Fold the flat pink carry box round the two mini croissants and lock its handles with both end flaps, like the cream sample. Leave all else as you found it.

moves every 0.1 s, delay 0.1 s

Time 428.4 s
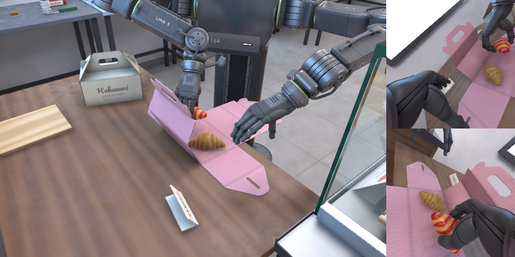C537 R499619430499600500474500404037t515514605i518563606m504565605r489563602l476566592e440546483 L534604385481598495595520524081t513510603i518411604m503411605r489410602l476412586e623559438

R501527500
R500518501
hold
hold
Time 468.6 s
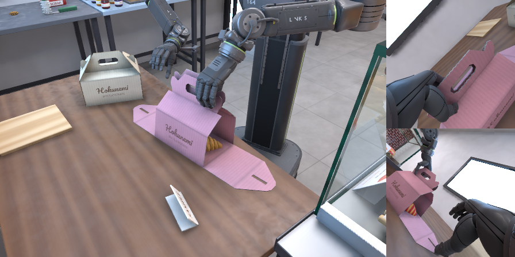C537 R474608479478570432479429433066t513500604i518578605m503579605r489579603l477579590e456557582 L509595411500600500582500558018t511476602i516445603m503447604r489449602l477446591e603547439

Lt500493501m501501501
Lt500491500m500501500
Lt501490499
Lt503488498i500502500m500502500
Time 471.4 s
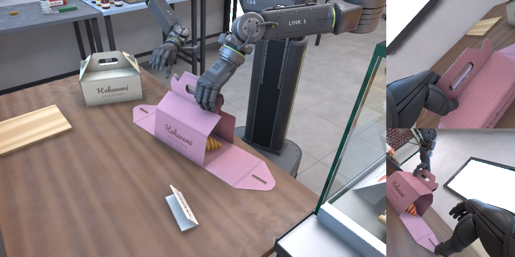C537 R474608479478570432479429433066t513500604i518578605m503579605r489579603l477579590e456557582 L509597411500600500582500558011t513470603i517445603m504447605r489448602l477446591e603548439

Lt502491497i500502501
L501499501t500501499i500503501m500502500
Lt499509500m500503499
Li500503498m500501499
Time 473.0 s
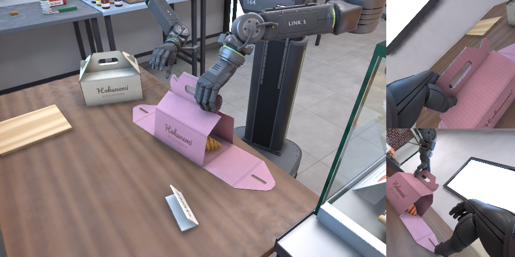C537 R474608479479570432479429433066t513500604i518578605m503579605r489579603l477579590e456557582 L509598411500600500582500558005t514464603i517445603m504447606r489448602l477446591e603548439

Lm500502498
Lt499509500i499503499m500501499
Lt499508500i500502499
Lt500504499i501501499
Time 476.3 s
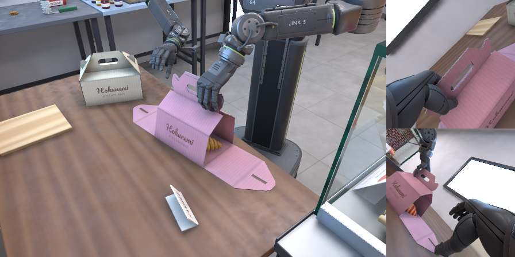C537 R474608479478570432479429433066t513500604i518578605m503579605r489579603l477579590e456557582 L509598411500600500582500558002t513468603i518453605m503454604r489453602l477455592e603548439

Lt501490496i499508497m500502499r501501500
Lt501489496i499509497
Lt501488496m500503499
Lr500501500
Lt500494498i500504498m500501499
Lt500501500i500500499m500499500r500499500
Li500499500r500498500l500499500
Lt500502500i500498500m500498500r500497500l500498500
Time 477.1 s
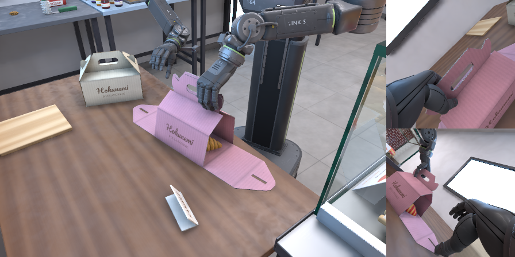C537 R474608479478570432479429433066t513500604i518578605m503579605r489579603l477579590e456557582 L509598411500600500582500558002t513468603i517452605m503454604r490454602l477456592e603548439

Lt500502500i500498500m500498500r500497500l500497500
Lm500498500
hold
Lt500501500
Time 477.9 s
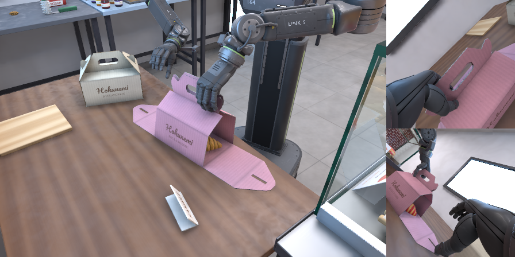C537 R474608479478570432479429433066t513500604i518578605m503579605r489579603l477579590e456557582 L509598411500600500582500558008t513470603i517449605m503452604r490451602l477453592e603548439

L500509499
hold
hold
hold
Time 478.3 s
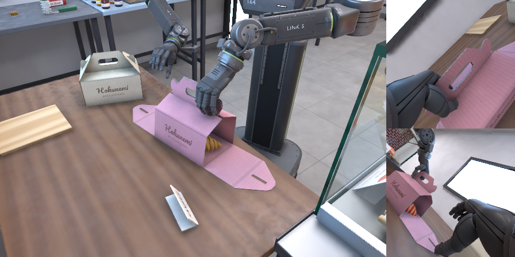C537 R474608479478570432479429433066t513500604i518578605m503579605r489579603l477579590e456557582 L509601410500600500582500558007t513470602i517450605m503452604r490451602l477453592e602550439

Lt500502501i500499500m500498501
Lt500501502i500503500m500503501r499504501l500504500
Li500503501
Lt499498502r500504500l500503500
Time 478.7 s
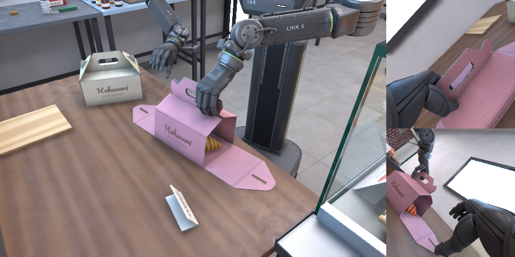C537 R474608479478570432479429433066t513500604i518578605m503579605r489579603l477579590e456557582 L509601410500600500582500558008t513472604i517450605m503452605r489452602l477454592e602550439

Lt499496500i500505500m500505500r500505500
Lt499495500i500506500
Lt500494500i500501500
Li500500499
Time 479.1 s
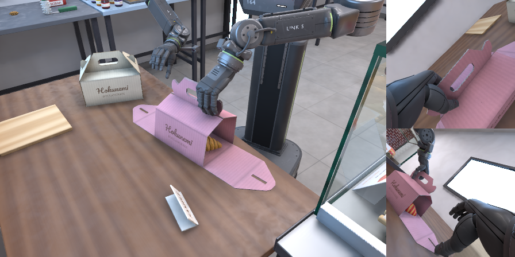C537 R474608479479570432479429433066t513500604i518578605m503579605r489579603l477579590e456557582 L509601410500600500582500558003t513470605i517454606m503456606r489458603l477456592e602550439

Lt501490496i500507497m501503498r500504499l500504500
Lt502482492i499512495m501506497
Lt503476488i499515493m501507496
Lr501504498
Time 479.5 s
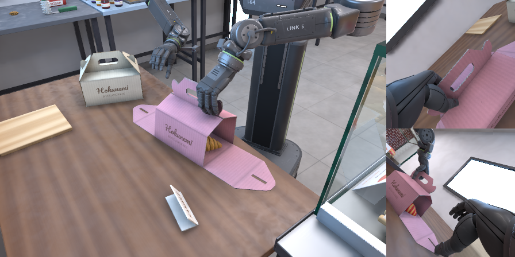C537 R474608479478570432479429433066t513500604i518578605m503579605r489579603l477579590e456557582 L509601410500600500582500558000t513468605i517455606m503457605r489460602l477459592e602550439

Lt502477489i500515494m500508496
hold
hold
hold
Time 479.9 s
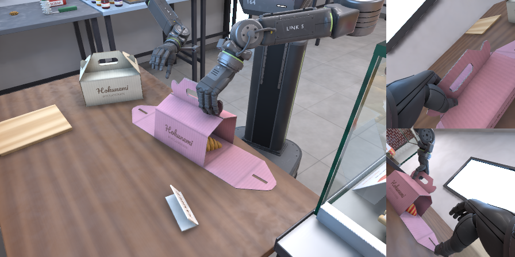C537 R474608479479570432479429433066t513500604i518578605m503579605r489579603l477579590e456557582 L509601410500600500582500557000t512467604i514456606m502458605r489460602l477460592e602550439

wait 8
R497499502496501501500 L502495497503503502500t502477489i502515493m502506497r501503499
R494501504492501502500 L502489495505505505500
R494515504492501502500 L502484493507507507500
R497528502 L501481493507509507500t499477489i497513494
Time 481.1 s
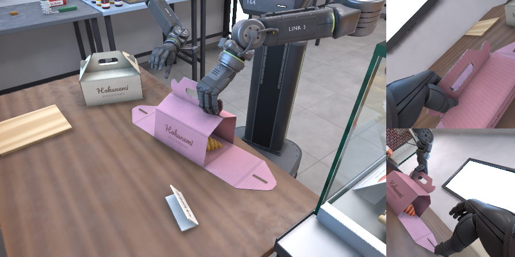C537 R473608479477568430479426436066t513500604i518578605m503579605r489579603l477579590e456558582 L509599409498600503583500555000t514468604i519456606m502458605r489461602l477460592e603550439

R500528501 L501481492508509507500i496511495m501505498
R501518501 L501481492508509507500
L501481492508508507500i498514494
R501502501 L501483494507508507500
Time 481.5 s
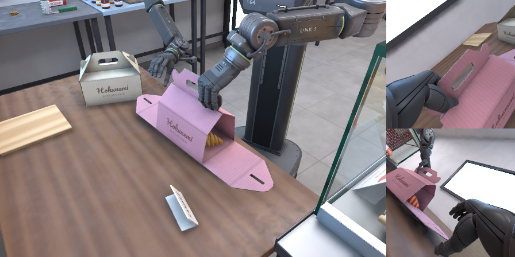C537 R472616479477564427480423439066t513500604i518578605m503579605r489579603l477579590e457563580 L508593407490598514589503545000t514467604i518455606m503458605r489461602l477460592e603550439

L501488496
Lt500479490i503518492m501506497r501502499
L501497500
hold
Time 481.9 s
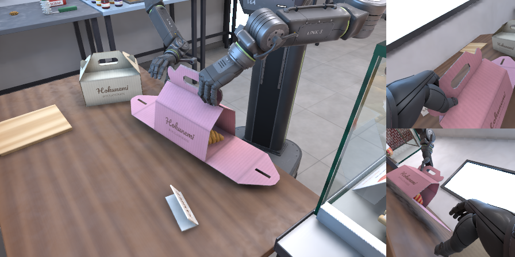C537 R472617480476564427480424439066t513500604i518578605m503579605r489579603l477579590e457563580 L508589405486597519591505540000t513466604i514454606m503458605r490463601l477460592e603551439

hold
Lt498479490i500517492
hold
R502499500
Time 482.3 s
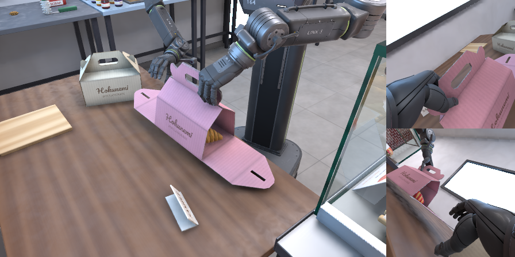C537 R472617480477564427480424439066t513500604i518578605m503579605r489579603l477579590e457563580 L508589405486597519591505540000t514467604i518455606m503458605r490462602l477460592e603550439

Li497513495m501505497
L501499501501500501500i497511495r501505497
hold
Li498514494
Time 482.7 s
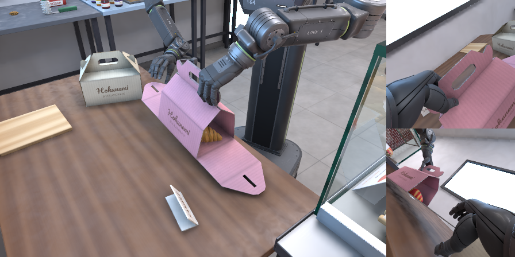C537 R472617479477564427480424439066t513500604i518578605m503579605r489579603l477579590e457563580 L508589405486597520591505540000t514468604i518455606m504458605r490461602l477460592e603551439

L501499501500500500500
hold
Li502517492r500502499
Li502518492r500499501
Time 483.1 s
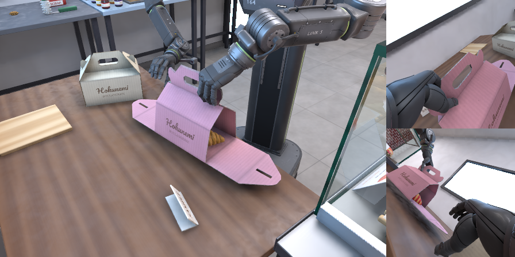C537 R472617479477564427480424439066t513500604i518578605m503579605r489579603l477579590e457563580 L508589405486597520591505540000t513467604i514455606m504459604r490464600l477460592e603551439

hold
Li501516493r500501500
Li498513494r501504498
hold
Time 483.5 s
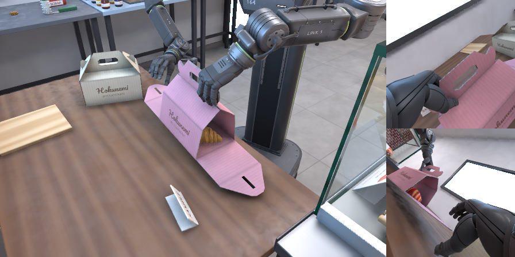C537 R472617479477564427480424439066t513500604i518578605m503579605r489579603l477579590e457563580 L508589405486597520591505540000t513468604i518456606m504458605r489460603l477460592e603551439

L502499501i500515493r501505498
Lr500502499
hold
Li497511495m499505498r502505497
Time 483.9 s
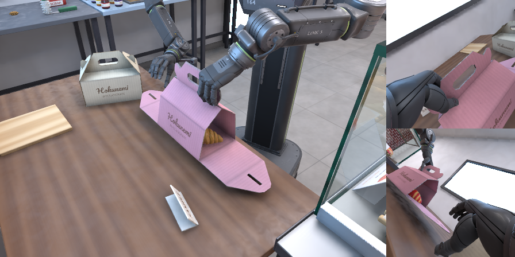C537 R472617479477564427480424439066t513500604i518578605m503579605r489579603l477579590e457563580 L508589405486597520591505540000t514468604i520456606m504458605r489462602l477460592e603551439

Li496509496
hold
Li497512495m501504498r501505497
Li498514494r500503498
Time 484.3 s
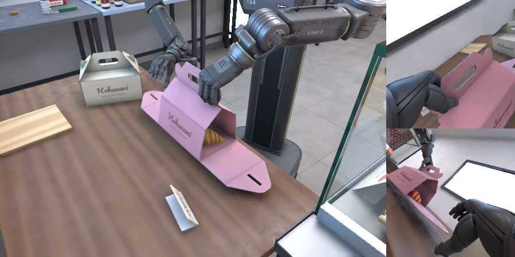C537 R472617479477564427480424439066t513500604i518578605m503579605r489579603l477579590e457563580 L508589405486597520591505540000t514468604i518455606m503459605r490463601l477460592e603551439

hold
hold
L503500499502500502500
L504502496503500503500
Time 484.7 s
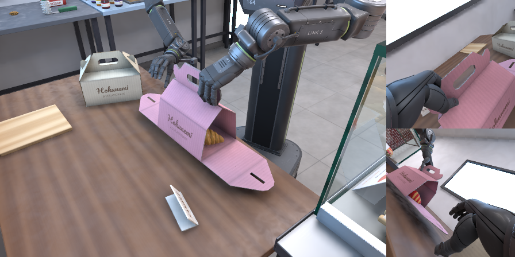C537 R472617479477564427480424439066t513500604i518578605m503579605r489579603l477579590e457563580 L508589405486597520591505540000t514468604i518455606m504458605r489463601l477460592e603551439

L506504494504500503500
L506504494505500504500
L506504495505500504500t497478490r502504498
L506504495505500504500
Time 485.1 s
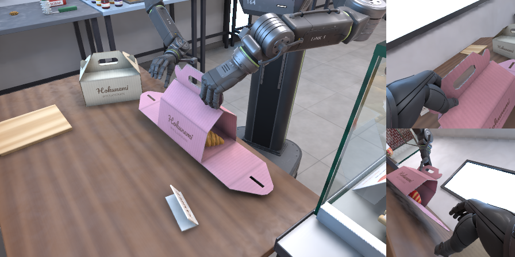C537 R472617479477564427480424439066t513500604i518578605m503579605r489579603l477579590e457563580 L509590404482595524591507540000t514468604i518455606m504458605r489463601l477460592e603553439

hold
Lr500503498
hold
hold
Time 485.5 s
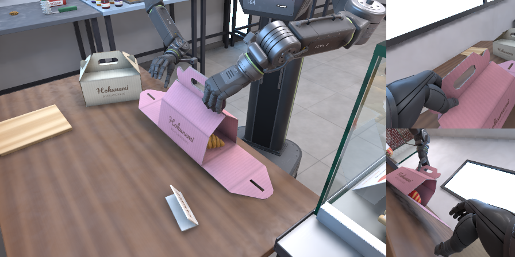C537 R472617479477564427480424439066t513500604i518578605m503579605r489579603l477579590e457563580 L511592402479594528591508541000t514468604i518455606m504458605r491463601l477460592e603554439

hold
R496502489500497501500
R490505477500495501500e499501481
R486506467500493500500e499502474
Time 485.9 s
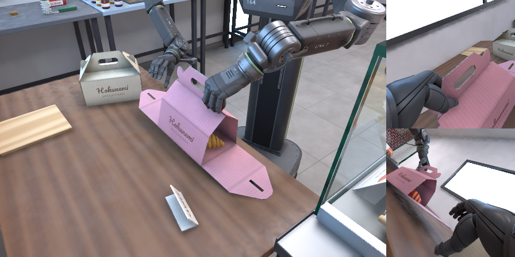C537 R472617479477564427480423439066t513500604i518578605m503579605r489579603l477579590e457563579 L511591402479594528591508541000t514468604i518455606m504458605r489463601l477460592e603554439

R485505463500494500500e500503471
R487503462500496500500e502505470
R490499462e503504470
R495486466502498500500e501496475 L501500502499500499500
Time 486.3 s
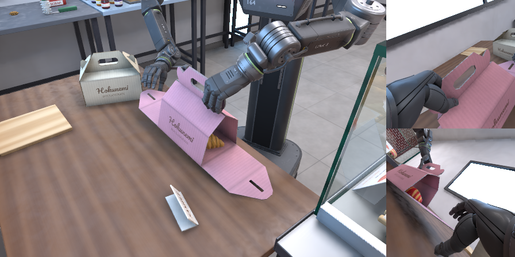C537 R467619466482564425485423437066t513500604i518578605m503579605r489579603l477579590e457564570 L510592402479594528591508541000t514468604i518455606m504458605r489463601l477460592e603554439

R500473471504498499500e498487481 L500502502497500498500
R507461476505497499500e495479488 L499504504493500495500
R514456479505496499500e495476489 L498506506490500493500
R519456478505495500500e496474485 L497507507488499491500
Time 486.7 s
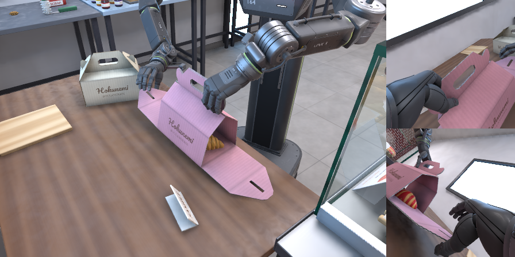C537 R466612455485567427486426434066t513500604i518578605m503579605r489579603l477579590e457561563 L510592402482595525591507540000t514468604i518455606m504458605r489463601l477460592e603554439

R523458474504495500500e498473479 L496508507488499491500
R526464470504495499500e501475472 L496508507488499491500i498515493r502504498
R527469468504495499500t500501500e504477468 L497510507488500491500
R526476470504495499500e506480468 L498515505489500493500
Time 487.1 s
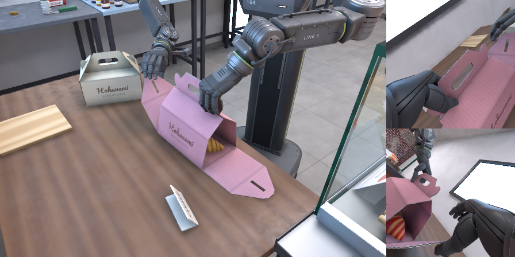C537 R474597445490572431490430429066t513499604i518578605m503579605r489579603l477579590e456550554 L509596404494599509591502541000t514468604i521456606m504458605r490462601l477460592e601551439

R523482475503496500500 L498521505492500495500i495510496r500504498e491501502
R515489484 L499526504496500497500
L500525503
L500519502t498477490i497512495r501506496
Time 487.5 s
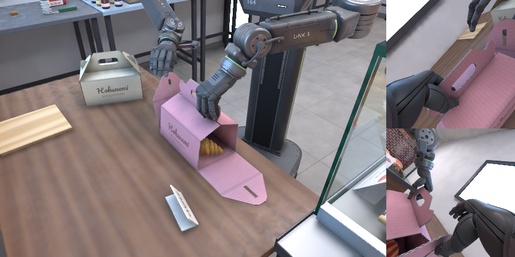C537 R481591437493574433493433426066t512500604i518578605m503579605r489579603l477579590e458546547 L508602405499600501591500541000t513469605i520456606m504458605r490461602l477460592e600551440

Li498514494r502508496
Rt501501500 L501506501
Lm500506497r503509495
Li493511495m500504498
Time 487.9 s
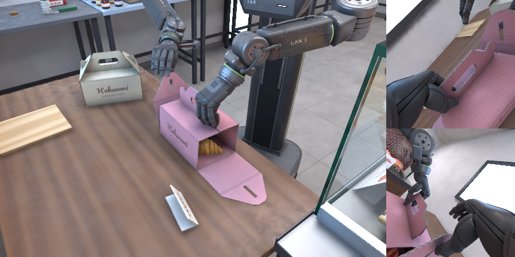C537 R482591436493574433493433426066t512500604i518578605m503579605r489579603l477579590e458545546 L508606405500600501591500541000t514469605i523457606m504458605r489462602l477460592e599553440

hold
Li495512494r501505497
R500500500
R500500500
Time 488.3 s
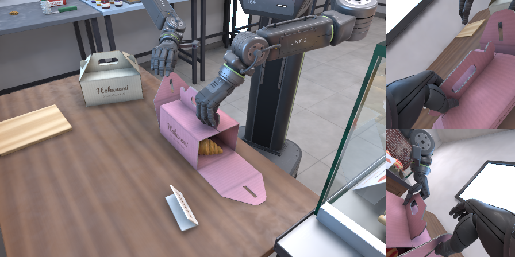C537 R481591436493574433493433426065t513500604i518578605m503579605r489579603l477579590e458545546 L508606405500600501591500541000t513469605i518457606m504458605r490461602l477460592e599553440

Rt501500501
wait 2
Lt498476489r501506496
hold
R503499499500502500500 L499503500i493513494r502507496
